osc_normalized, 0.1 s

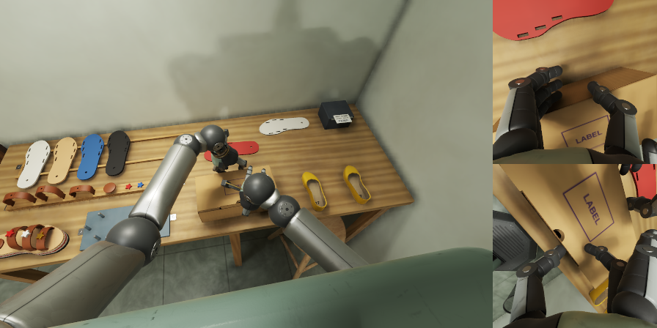R 462 -80 913, 35 4 -93, 85 -43 30, 29, tips 0 -24 145, 23 99 132, 0 23 147, -23 102 130. L 613 -45 883, 16 -23 -96, -32 -93 17, 39, tips 0 30 145, 23 -28 146, 0 -28 146, -23 -28 146. Base. Head -10 56. Camera 125 -13 1630, 55 -10 -83, -17 -99 0

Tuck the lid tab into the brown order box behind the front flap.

[-0.002, 0.003, 0.000, 0.000, 0.000, 0.000, 0.51, 0.000, -0.015, 0.003, 0.000, 0.000, 0.000, 0.000, 0.012, 0.001, 0.000, 0.000, 0.000, 0.000, 0.000, 0.000, 0.000, 0.000, 0.000, 0.36, 0.000, 0.000, 0.000, 0.000, 0.000, 0.000, 0.000, 0.000, 0.000, 0.000, 0.000, 0.000, 0.000, 0.000, 0.000, 0.000, 0.000]
